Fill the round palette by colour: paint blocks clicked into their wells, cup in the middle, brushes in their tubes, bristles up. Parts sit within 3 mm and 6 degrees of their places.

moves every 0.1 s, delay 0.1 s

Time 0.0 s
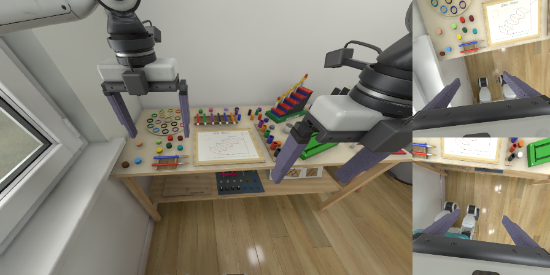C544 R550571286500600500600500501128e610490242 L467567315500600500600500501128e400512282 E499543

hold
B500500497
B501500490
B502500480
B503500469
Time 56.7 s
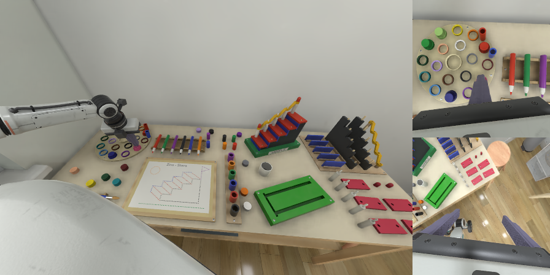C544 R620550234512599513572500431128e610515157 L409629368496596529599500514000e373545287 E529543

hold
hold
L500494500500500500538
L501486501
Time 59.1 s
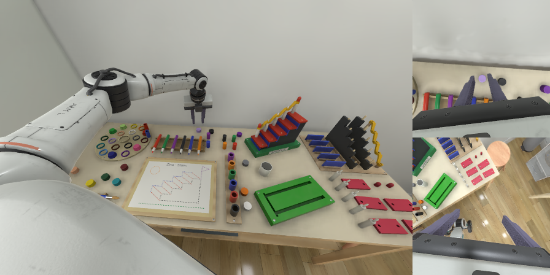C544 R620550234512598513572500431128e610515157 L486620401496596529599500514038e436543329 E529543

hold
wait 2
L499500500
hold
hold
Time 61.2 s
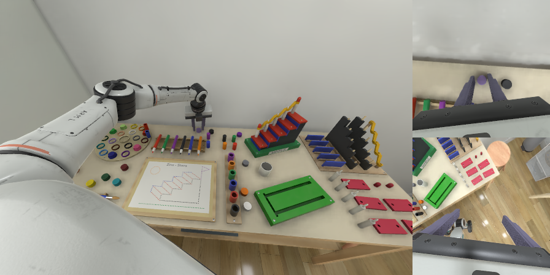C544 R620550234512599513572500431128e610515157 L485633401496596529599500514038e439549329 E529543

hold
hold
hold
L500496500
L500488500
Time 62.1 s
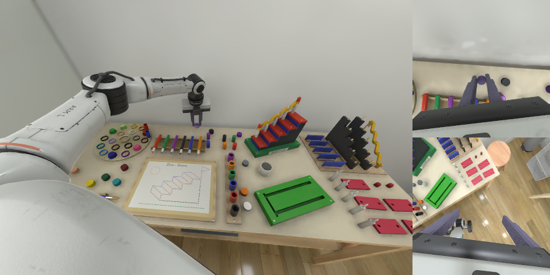C544 R620550234512599513572500431128e610515157 L482622401496596529599500514025e435545329 E529543

L452486491e454488490
L449494490e452494485
L449498490e457497484
L448499489
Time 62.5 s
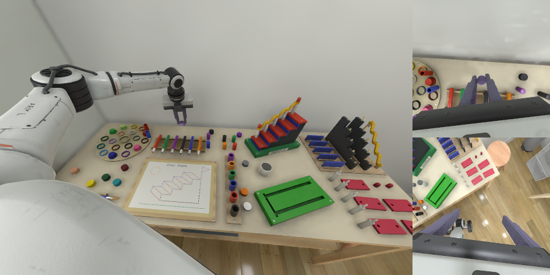C544 R620551234512599513572500431128e610515157 L461617397496596529599500514025e415541324 E529543

L448500489
L448500490
L448500490
L448500490
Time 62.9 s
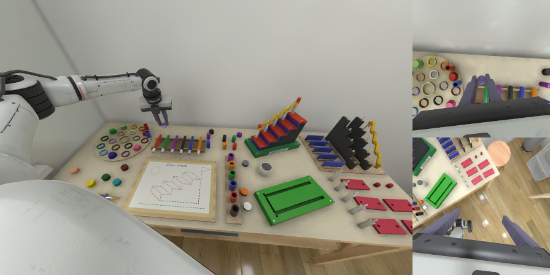C544 R620550234512599513572500431128e610515157 L438617392496596529599500514025e397541315 E529543

L448500490
L448501490
L448500490
L448500490
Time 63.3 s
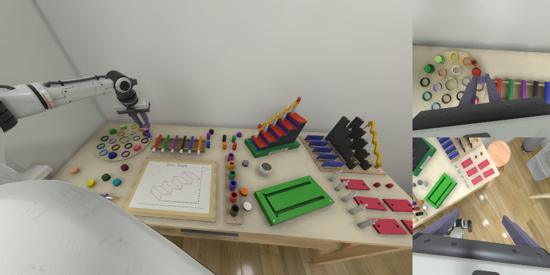C544 R620550234512599513572500431128e610515157 L414617387496596529599500514025e384542303 E529543

L448500490
L448500490
L448502490
L448505490
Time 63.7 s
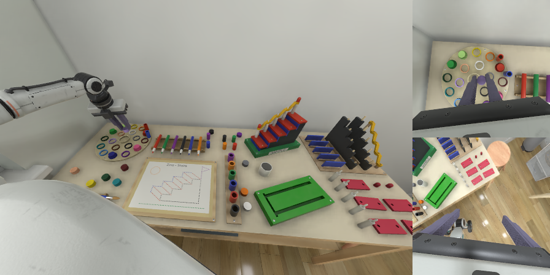C544 R620550234512599513572500431128e610515157 L391617383496596529599500514025e376543293 E529543

L454510491
L465515493
L477517496
L489514498
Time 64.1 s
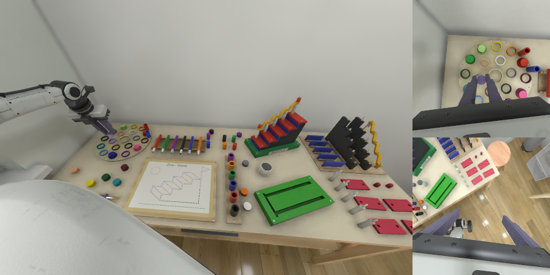C544 R620550234512598513572500431128e610515157 L373622379496596528599500514025e372544286 E529543

L498508500
L500503500
hold
L500500500
hold
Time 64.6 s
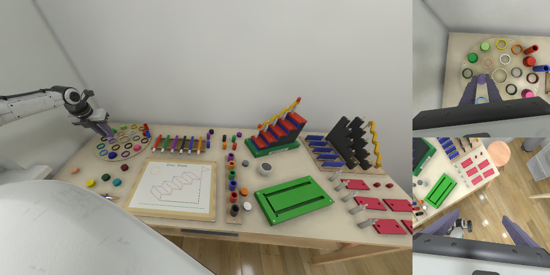C544 R620550234512599513572500431128e610515157 L371625379496596528599500514025e372544287 E529543

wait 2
L501507500
L501513500
L500515500
L499514500
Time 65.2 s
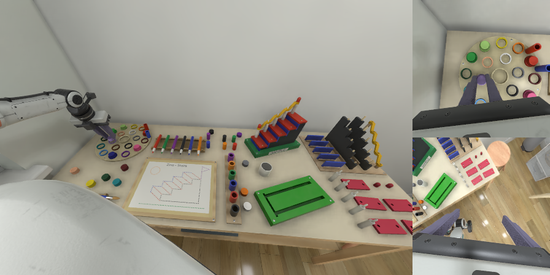C544 R620550234512599513572500431128e610515157 L372629379496596528599500514025e373544287 E529543

L500516500
L501519499
L501520499
L501519498
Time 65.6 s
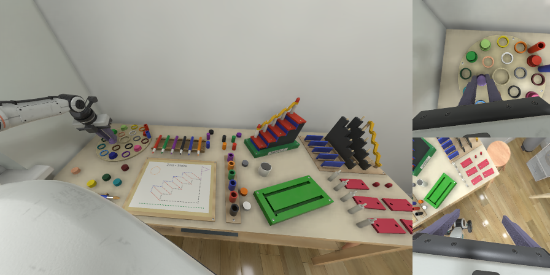C544 R620551234511598513572501431128e609515158 L371631381495595530599500514025e372544290 E529543

L500510499498501499500
L500501499
L500499500
hold
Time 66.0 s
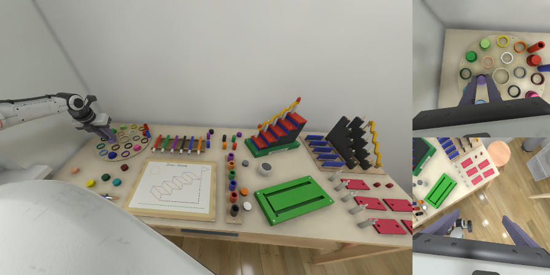C544 R620550234512599513572500431128e610515157 L372631379496596529599500514025e373544287 E529543

hold
hold
L500501500
L501502500
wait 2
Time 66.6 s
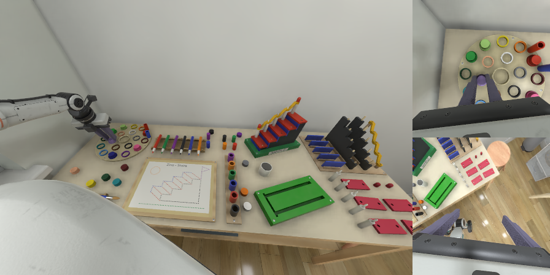C544 R620550234512599513572500431128e610515157 L371631379496596529599500514025e373544288 E529543

L500502500500500500512
hold
hold
hold
hold
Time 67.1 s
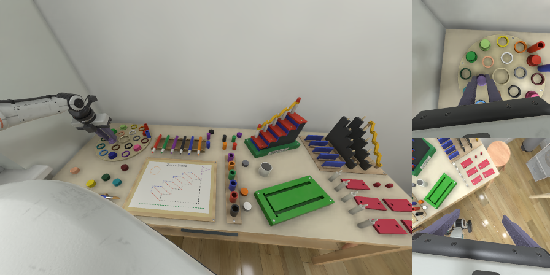C544 R620550234512598513572500431128e610515157 L371631379496596529599500514034e373544288 E529543

hold
L500497500
L500492500
L500490501
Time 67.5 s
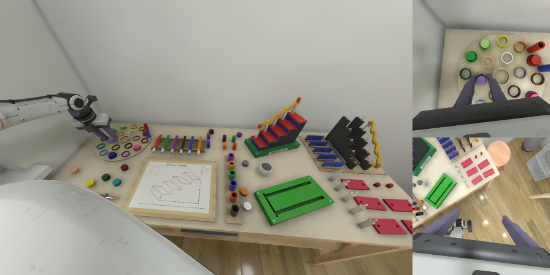C544 R620550234512599513572500431128e610515157 L372631379496596529599500514037e373544288 E529543

L500492503
L499495504
hold
hold
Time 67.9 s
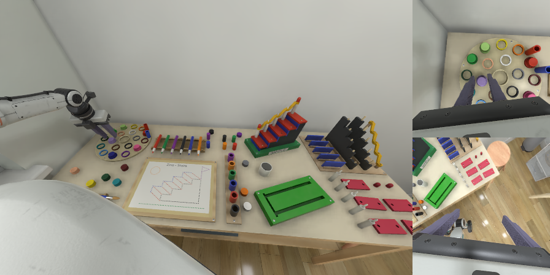C544 R620550234512599513572500431128e610515157 L371627380496596529599500514037e373544288 E529543

hold
L501500500500500500462
hold
L500500500
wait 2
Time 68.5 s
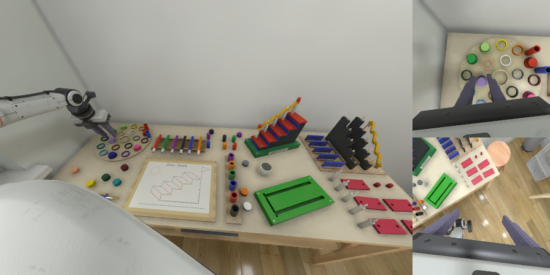C544 R620550234512599513572500431128e610515157 L372627380496596529599500514025e373544288 E529543

hold
L500503500
L500507500
L500512500
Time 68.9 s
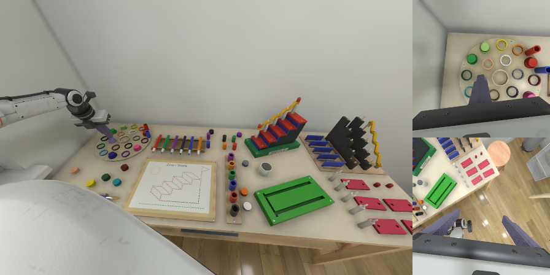C544 R620550234512599513572500431128e610515157 L371628380496596529599500514000e373544288 E529543

L501516499
L501522498
L501528498
L501531497
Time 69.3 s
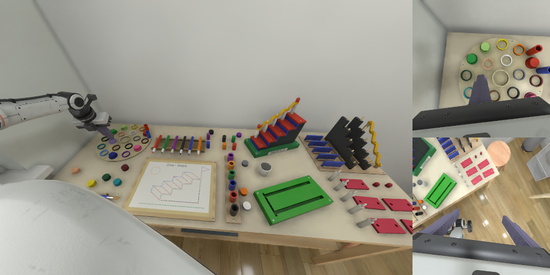C544 R620551234512598513572501431128e609515158 L371630382496595531599500514000e373544290 E529543

L498506503499500500510
L498507503499500500505
hold
hold
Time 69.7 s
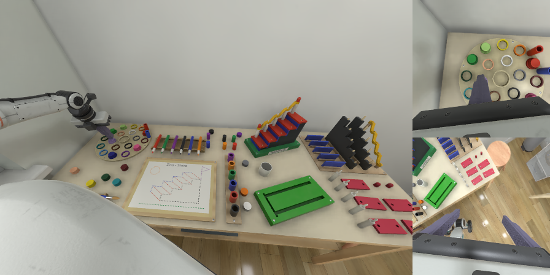C544 R620550234512599513572500431128e610515157 L371629381495595531599500514000e373544288 E529543

hold
hold
L500506501
L500504501
hold
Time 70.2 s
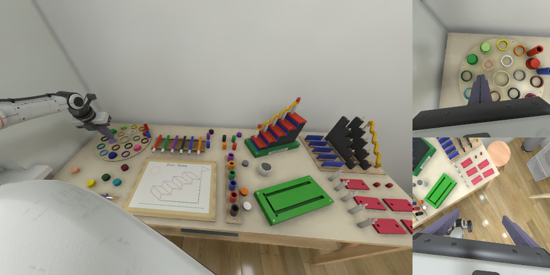C544 R620551234512598513572500431128e610515157 L371629381495595531599500514000e373544289 E529543

L500503500
L499502500
L499501500500500500538
L500496500
L500488500
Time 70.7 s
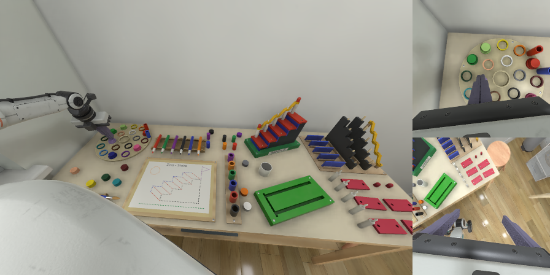C544 R620550234512599513572500431128e610515157 L371629381495595531599500514000e373544288 E529543

L507481501
L519477502500501499500
L533482504500503499500
L546491506500504500500
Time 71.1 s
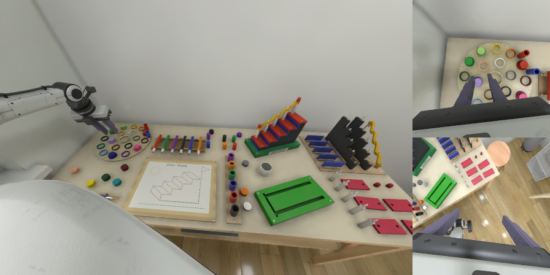C544 R620550234512598513572500431128e610515157 L377621382496595531599499513038e372543287 E529543

L552498507500504500500
L553500507500504500500
L552500507499505500500
L553500507499506500500
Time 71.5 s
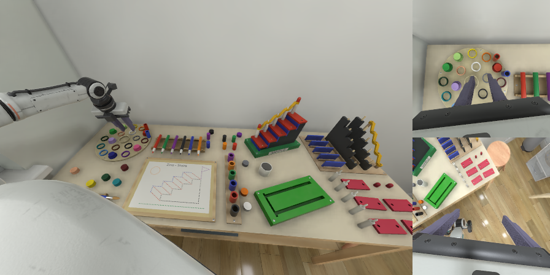C544 R620550234512599513572500431128e610515157 L400619385498595531600500507038e375544292 E529543

L553500507500506500500
L553501506500506500500e517500523
L553501507499506499500e521499524
L553500507500506499500e522498524
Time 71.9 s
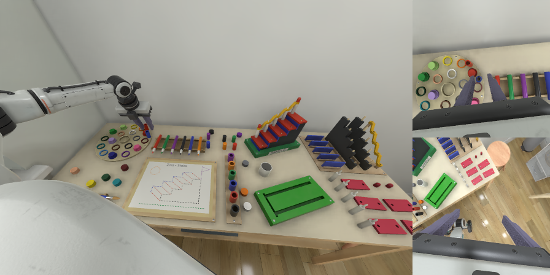C544 R620551234512598513572500431128e610515157 L423620388501595531600500498038e383544302 E529543

L552500507500506500500
L553499507500506500500
L553500507499506500500
L552501507499506500500
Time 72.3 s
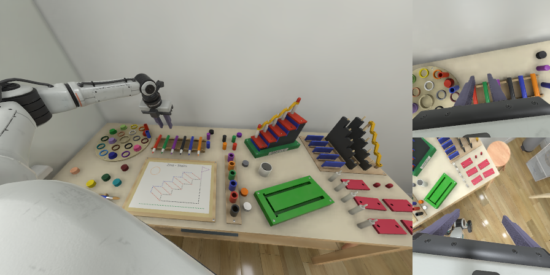C544 R620551234512598513572500431128e610515157 L447620391504595530599500488038e394544313 E529543

L552500507500506499500
L553500507501506499500
L553500507500505500500e538499516
L552500507500505500500
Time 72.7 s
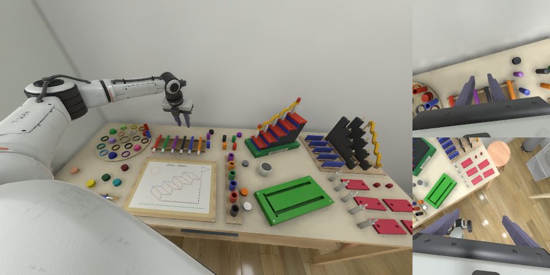C544 R620551234512598513572500431128e610515157 L470620394507595529598499479038e410545322 E529543

L552499507500505500500
L552500506500504500500
L548500506501503500500
L540501506501503500500
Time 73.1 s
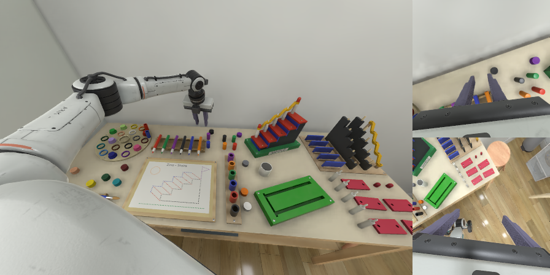C544 R620550234512598513572500431128e610515157 L494619397508596528596500473038e430546328 E529543

L527503504
L515505502500501499500
L506504501
hold
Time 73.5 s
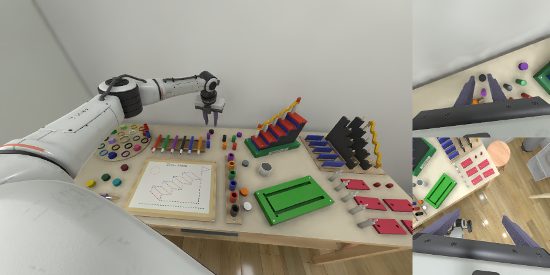C544 R620550234512599513572500431128e610515157 L504621398509596528596499471038e443548329 E529543

hold
L500500500
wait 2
L500509501
L500518501
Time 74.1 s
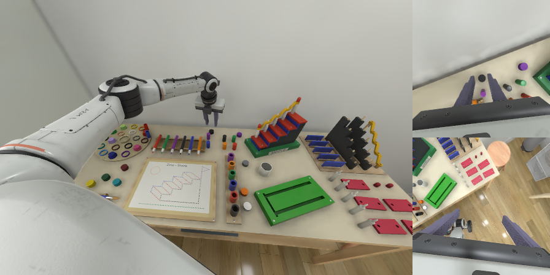C544 R620550234512598513572500431128e610515157 L504622398509596528596499471038e443548329 E529543

L501523500e506507500
L500523500500500501500
L500518501
L500512500
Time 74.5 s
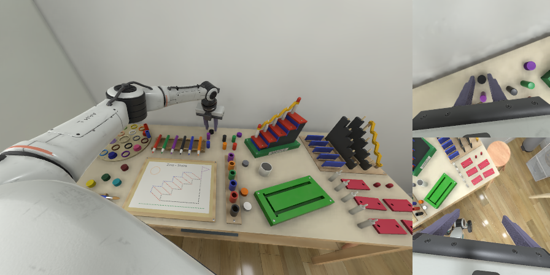C544 R620550234512598513572500431128e610515157 L504631398508596528596500471038e445551328 E529543

L500506500
hold
hold
hold
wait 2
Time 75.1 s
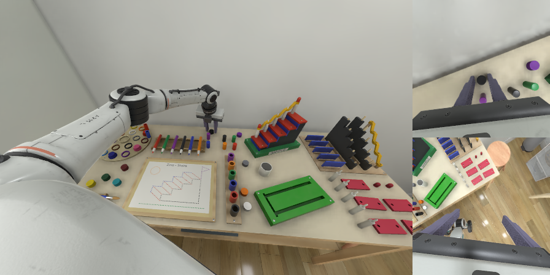C544 R620550234512599513572500431128e610515157 L504634398508596528596500471038e446553328 E529543

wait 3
L499499500500500500462
hold
L500500500
hold
hold
